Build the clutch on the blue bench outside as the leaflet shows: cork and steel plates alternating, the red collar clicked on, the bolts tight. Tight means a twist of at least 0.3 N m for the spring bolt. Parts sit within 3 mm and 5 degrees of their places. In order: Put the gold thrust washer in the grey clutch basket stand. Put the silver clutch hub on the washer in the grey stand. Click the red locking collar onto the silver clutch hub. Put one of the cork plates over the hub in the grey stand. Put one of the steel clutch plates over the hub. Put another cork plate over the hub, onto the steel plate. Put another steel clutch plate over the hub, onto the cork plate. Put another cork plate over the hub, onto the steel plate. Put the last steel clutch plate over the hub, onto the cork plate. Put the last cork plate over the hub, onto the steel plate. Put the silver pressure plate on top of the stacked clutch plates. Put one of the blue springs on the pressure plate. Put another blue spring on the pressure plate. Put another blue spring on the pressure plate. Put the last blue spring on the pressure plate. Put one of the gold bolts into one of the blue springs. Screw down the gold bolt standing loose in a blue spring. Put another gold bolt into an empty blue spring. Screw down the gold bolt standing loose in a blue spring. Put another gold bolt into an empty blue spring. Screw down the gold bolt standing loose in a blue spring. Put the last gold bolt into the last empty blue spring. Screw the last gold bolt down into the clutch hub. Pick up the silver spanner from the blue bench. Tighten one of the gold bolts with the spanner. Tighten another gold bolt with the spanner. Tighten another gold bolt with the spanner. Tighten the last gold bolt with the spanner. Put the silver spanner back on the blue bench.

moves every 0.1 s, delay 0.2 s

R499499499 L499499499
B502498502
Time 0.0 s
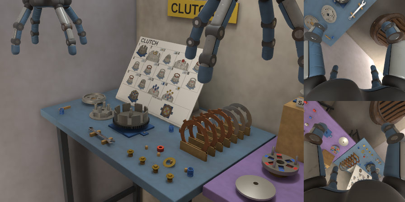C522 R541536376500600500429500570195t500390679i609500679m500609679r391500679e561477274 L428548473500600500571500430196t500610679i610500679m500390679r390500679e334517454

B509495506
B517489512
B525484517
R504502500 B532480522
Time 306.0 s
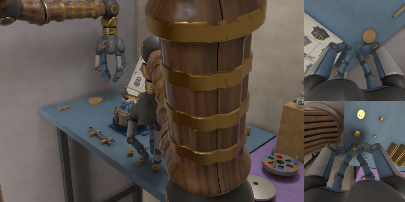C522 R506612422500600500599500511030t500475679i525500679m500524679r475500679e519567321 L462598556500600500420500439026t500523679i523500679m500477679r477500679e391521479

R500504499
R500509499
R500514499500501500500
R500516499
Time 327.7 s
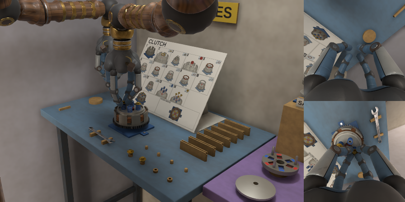C522 R480599493500600500420500560015t500482679i520502681m499517680r483500679e520515397 L462598556500600500420500439026t500523679i523500679m500477679r477500679e391521479

R498502497500551500500t500503499i496499498e491503499
R498502497500551500500
R499502497500551500500t500504498i496499498r502500499
R499502497500551500500t500505498m501499499
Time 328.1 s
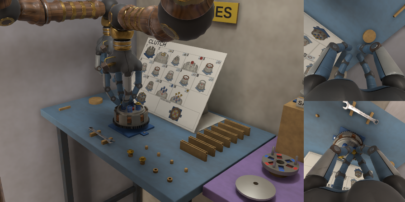C522 R479600492500600500483500599016t500481680i518501680m499517679r482501680e518517395 L462598555500600500420500439026t500523679i523500679m500477679r477500679e391522479

R499501498500552499500t500505497i497499498e490501499
R499501498500552499500m501498498r505499498
R499501498500551500500t500505498m501497499r505498498
R499501497501551500500t500505498i497499499m501497499r506498498
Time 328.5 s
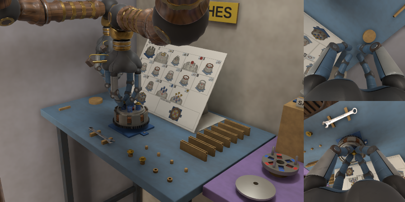C522 R479600492500600500556500583016t500482679i517500679m500518679r481501680e515520394 L462598555500600500420500439026t500523679i523500679m500477679r477500679e391522479

R500501497501551500500t500505498m501496499
R500502498500551500500r507497497e491500501
R499502498500551500500m501495498
R499501498500551499500r508497496
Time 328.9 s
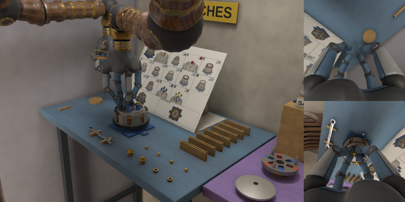C522 R479600492500600500598500522015t500484679i517500679m501519680r481501680e512522393 L462598555500600500420500439026t500523679i523500679m500477679r477500679e391522479

R499501497500551500500m500494497r508497496
R499502497500551500500m500493497r508497496
R500502497500551500500t500504498i496499498m499492497r508497496e491499501
R500499497500542499500r508497496
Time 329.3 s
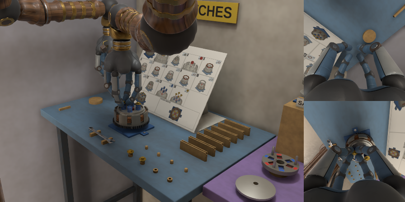C522 R479600492500600500586500449015t500484679i517500680m501519680r482500680e509524392 L462598556500600500420500439026t500523679i523500679m500477679r477500679e391522479

R499495497500522499500m498491496
R498493498500507500500i495499497
Rt500501499m498492496r503501499
Rt500498501i499500500m499496498r498502501
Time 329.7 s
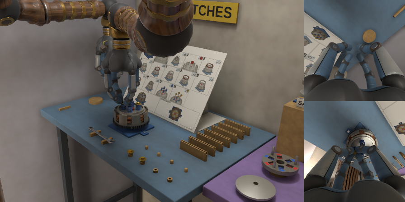C522 R479598492500600500561500421008t500487678i515499678m501515679r487498677e508524392 L462598556500600500420500439026t500523679i523500679m500477679r477500679e391521479

Rt500497501m499496497r497502501
Ri500501500r497501501
R500499498500491500500i501501500m499497498
R500499498500471500500
R500499498501456500500i501500501
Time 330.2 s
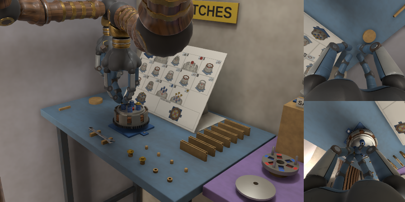C522 R479598492500600499562500422011t500484678i515500678m500514678r485500678e508524392 L462598556500600500420500439026t500523679i523500679m500477679r477500679e391521479

R501499498501450501500i501500501m501500500
R501500498500450501500m501502501e507490507
R501499499500450500500
R501499498500450500500m502503502
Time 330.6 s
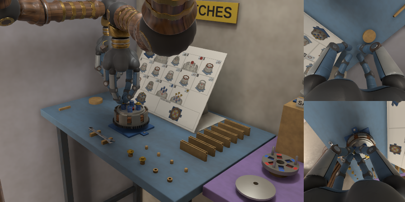C522 R479598492500600500597500476009t500484678i516500679m498513677r484500678e511523392 L462598556500600500420500439026t500523679i523500679m500477679r477500679e391521479

R500499498500450501500
R500499498500449501500m502503502
R501500498500449500500m501502501
R501499498500450500500e504488508
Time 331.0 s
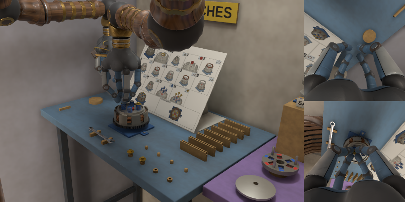C522 R479598492500600500587500550012t500484678i516500679m500516679r484500678e514521393 L462598556500600500420500439026t500523679i523500679m500477679r477500679e391521479

R500499498500450500500m499500500
R500498499500451500500
R500499498499452501500
R500498498499452501500
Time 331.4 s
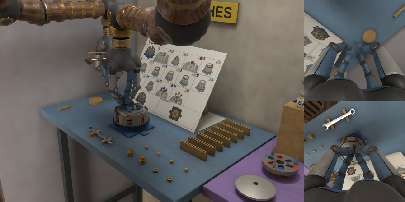C522 R479598492500600501528499596013t500484678i516500679m500517679r484500678e517518395 L462598556500600500420500439026t500523679i523500679m500477679r477500679e391521479

R500498498500452500500
R500499498501452500500e503490506
R500499498500452500500
R501498498500452500500
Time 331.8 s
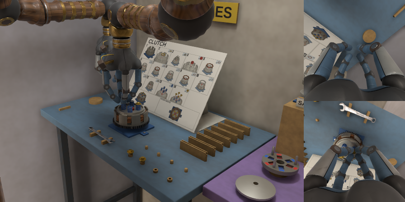C522 R479598492500600500456500590013t500484678i516500679m500517679r484500678e520516396 L462598556500600500420500439026t500523679i523500679m500477679r477500679e391521479

R500498498500452501500
R500499498500452501500
R500499498500452500500
R500499498500451500500
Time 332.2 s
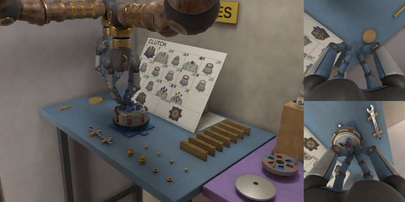C522 R479598492500600500407500538013t500484678i516500679m500517679r484500678e522513397 L462598556500600500420500439026t500523679i523500679m500477679r477500679e391521479

R500498498500451500500e499489507
R500498498500452500500
R501499499500452500500
R500499498500452501500
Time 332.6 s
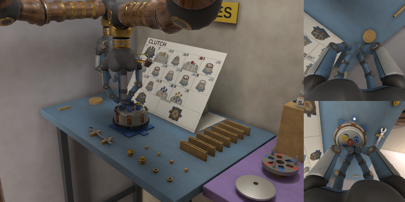C522 R479598492500600500406500465013t500484678i516500679m500517679r484500678e523510398 L462598556500600500420500439026t500523679i523500679m500477679r477500679e391522479

R500499498500452501500
R500499498500452500500
R500498498501452500500e500486508
R499498498501453501500e504475512
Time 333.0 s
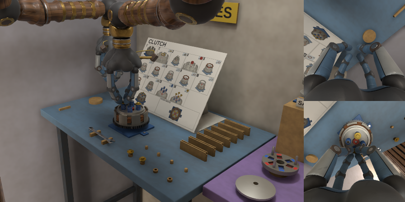C522 R479598492500600499453499412013t500484678i516500679m500517679r484500678e524509399 L462598556500600500420500439026t500523679i523500679m500477679r477500679e391522479

R501501499500467501500e499477510
R502506499500487500500
R500507498500511500500e488510498
R500505497500534500500e488521493
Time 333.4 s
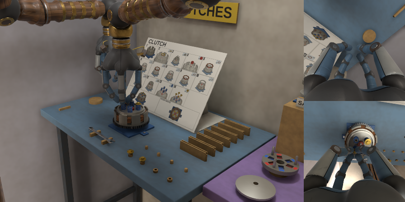C522 R479599492500600500509500400013t500484678i515501679m500517679r484500678e526501402 L462598556500600500420500439026t500523679i523500679m500477679r477500679e391521479

R500505497500546500500i502499501e489518493
R499505497500549500500
R499505497500549500500i503501502m500499500
R499505497500549500500i503502502r499500501
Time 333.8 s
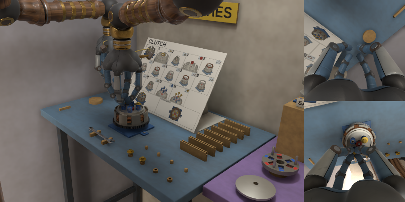C522 R480599492500600500460500408013t500484678i515498678m500517679r484500678e524507400 L462598555500600500420500439026t500523679i523500679m500477679r477500679e391521479

R499504497501549500500
R499504497501548500500i503503502
R499505498500548500500i504504503e491503500
R499505498500549500500e490502501
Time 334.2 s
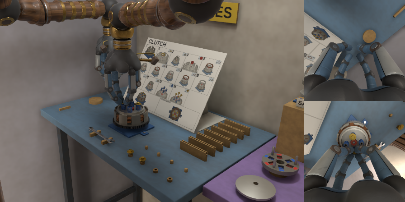C522 R479599492500600500409500458012t500484679i515498678m500516679r483500679e523511398 L462598555500600500420500439026t500523679i523500679m500477679r477500679e391522479

R499505498500549500500m500501500e491504499
R499505497500549500500i504505502r501500499
R499505497500550500500t500501501
R499505498500550500500i505506503
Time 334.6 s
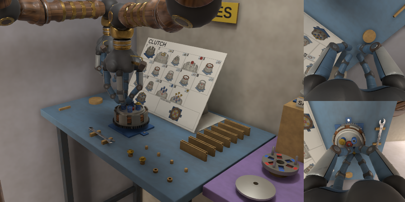C522 R480599492500600500407500536013t500483679i515498678m500516679r483500679e522512398 L462598555500600500420500439026t500523679i523500679m500477679r477500679e391522479

R499504498501551499500t500501500
R498504498501551499500i505506503
R498503498500551500500e492502499
R499502497500551500500i498499499
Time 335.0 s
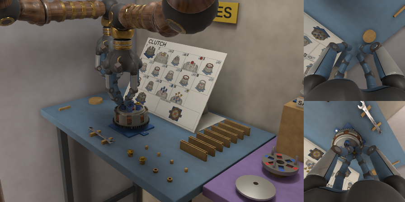C522 R479600492500600500448500586015t500482680i520503681m500517679r483500679e519515396 L462598555500600500420500439026t500523679i523500679m500477679r477500679e391522479

R499501497501551500500t500504498i497497499
R499501497501551500500t500505497i497496498r503499499
R499501497500551500500t500505497
R499501498500551500500t500505497i497498498m499498499
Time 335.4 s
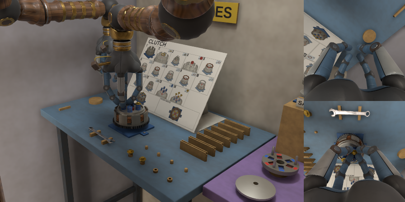C522 R479600492500600500530500595016t500482680i518502680m500518679r482501679e518518395 L462598556500600500420500439026t500523679i523500679m500477679r477500679e391522479

R499502498500551500500r504499499e490500501
R499502498500551500500t500505498m500497499r505499499
R499501498500551500500t500505498i497499499r506498498
R499501498500551499500m500496499
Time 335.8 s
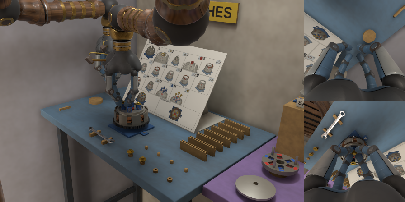C522 R479600492500600500582500557016t500483679i517500679m499518679r481501680e515519394 L462598556500600500420500439026t500523679i523500679m500477679r477500679e391521479

R500501498500551499500m500495498r507498497
R500501498501551500500r507498496
R499501497501551500500i497499498m500494497r508498496e493503500
R499501497500551499500m500493497r508498496
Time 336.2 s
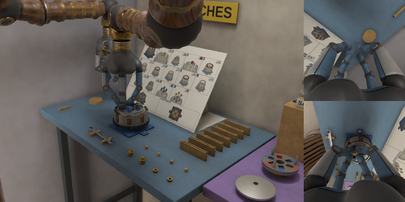C522 R479600492500600499599500485016t500484679i517500679m500519680r481501681e512522393 L462598555500600500420500439026t500523679i523500679m500477679r477500679e391521479

R500499498500543499500i495499498m500492496
R499495498500524500500t500504497r508498496
R499492497m499491496
Ri494500497r506498496
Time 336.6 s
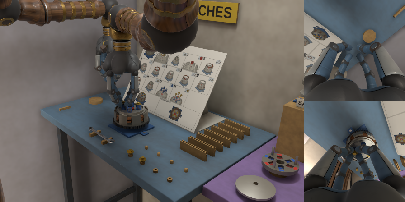C522 R479600492500600499569499428015t500484679i518500680m501519680r483500680e510523392 L462598556500600500420500439026t500523679i523500679m500477679r477500679e391522479

R500499497t500498501i499500499r499500500
Rt500497503i501501501m499497499r497501502
Rt500497502i502501501m499498499r496501502
R499499498500492500500m499499499
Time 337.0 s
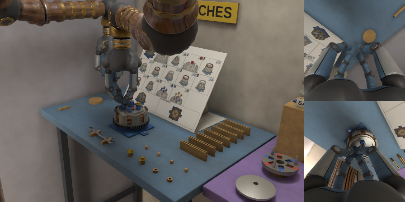C522 R479598492500600500567500426008t500485678i514499678m500513678r486499678e510524392 L462598555500600500420500439026t500523679i523500679m500477679r477500679e391521479

R500499498500473500500
R500500499501458500500m499500499
R500499499501452501500e506491506
R500499498500451501500m501499500
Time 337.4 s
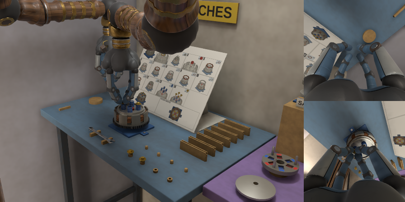C522 R479598492501600500593500463012t500484679i516500679m498516678r484500679e511523392 L462598556500600500420500439026t500523679i523500679m500477679r477500679e391521479

R501499499500451500500
R500499499500451500500m501499500
R500498498500451501500
R501498498500451501500m501500500e505490507
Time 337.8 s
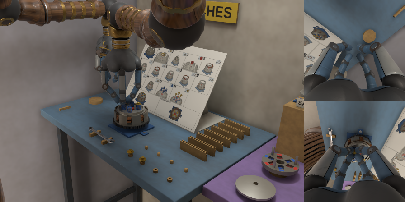C522 R479598492501600500593499536012t500484679i516500679m499515678r484500679e514521394 L462598556500600500420500439026t500523679i523500679m500477679r477500679e391521479

R501499498500451500500m501500500
R501499499500451500500m501500500
R500499498500451501500m500501500
R500498498500451501500
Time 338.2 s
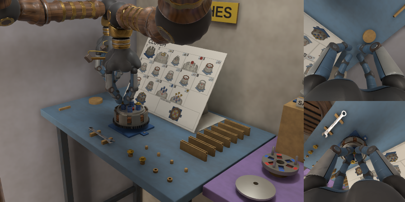C522 R479598492501600500552499586012t500484679i516500679m500515678r484500679e518518395 L462598556500600500420500439026t500523679i523500679m500477679r477500679e391522479

R500498498500451500500e501488507
R500499498500451500500
R501499498500451500500
R500499498500451500500
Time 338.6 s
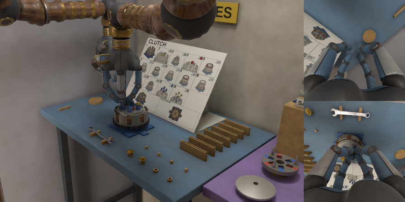C522 R479598492500600500480500598012t500484679i516500679m500516678r484500679e520516396 L462598556500600500420500439026t500523679i523500679m500477679r477500679e391521479

R500498499500451500500
R500499498500451500500e499490507
R500499498500451500500
R500498498500451500500
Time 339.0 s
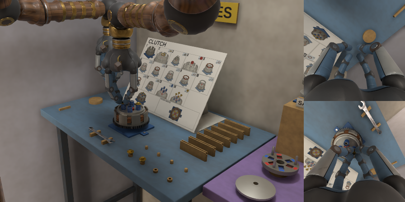C522 R479598492500600500419500558012t500484679i516500679m500516678r484500679e522513397 L462598556500600500420500439026t500523679i523500679m500477679r477500679e391521479

R500498498500451501500
R500499498500451501500e498490506
R500499498500451500500
R500498498500451500500
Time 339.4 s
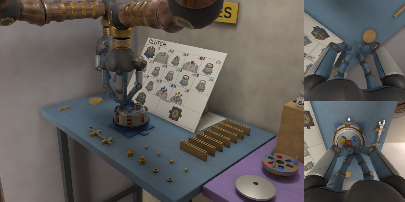C522 R479598492500600500402500478012t500484679i516500679m500516678r484500679e524510398 L462598556500600500420500439026t500523679i523500679m500477679r477500679e391521479

R500499498500452500500
R500499498500452500500
R500498498500453500500e497491505
R500498498500453500500
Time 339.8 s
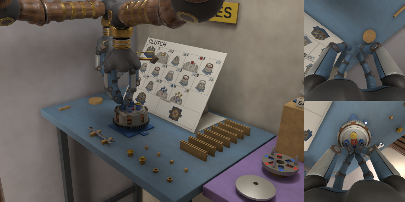C522 R479598492500600500435500424012t500484679i516500679m500516678r484500679e524508399 L462598556500600500420500439026t500523679i523500679m500477679r477500679e391521479

R500498499500453501500e497489506
R500501498500459501500e498484508
R501504499501477500500
R501507498501499500500
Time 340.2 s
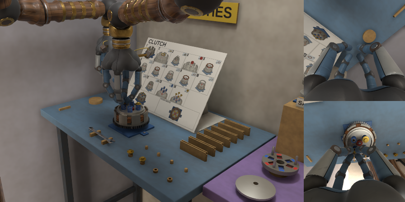C522 R479599492500600499498499400012t500484679i516500679m500516678r484500679e525503402 L462598556500600500420500439026t500523679i523500679m500477679r477500679e391522479

R499506497500523501500e487518494
R499506497500541501500i502499502m501500501e484526492
R500506497500549500500i502499502m500500501
R499506497500549500500i503500502
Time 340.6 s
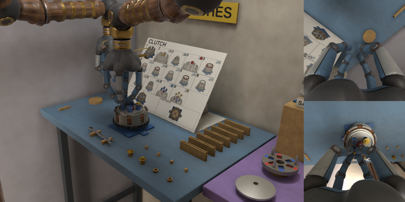C522 R480599492500600500472500404012t500484679i514499677m500516678r484500679e524508400 L462598555500600500420500440026t500523679i523500679m500477679r477500679e391521479

R499506497500549500500i504501502
R499506497500549500500
R499505497500549500500i504503503m498502501
R499505497500549500500i504503503e491504499
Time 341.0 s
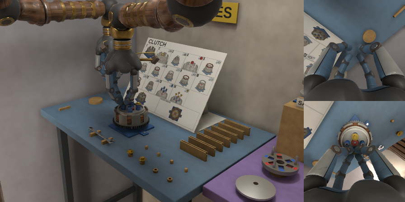C522 R479599492500600500415500447011t500484679i515498678m501515678r483500679e522511398 L462598555500600500420500439026t500523679i523500679m500477679r477500679e391522479

R499506497500549500500i505504503e492503499
R499505498500549500500
R498505498500550500500i506505504m499501501
R498505498501550500500
